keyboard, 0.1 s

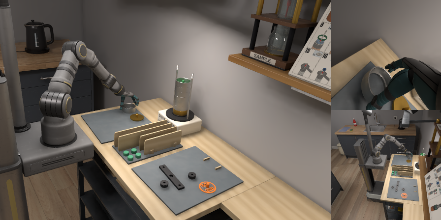R -147 783 1619, 10 99 6, 84 -12 52, 81, tips 13 -11 103, 20 88 105, 5 89 105. Base. Camera 1663, 4 44 90, 100 -8 0

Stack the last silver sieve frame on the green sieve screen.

-
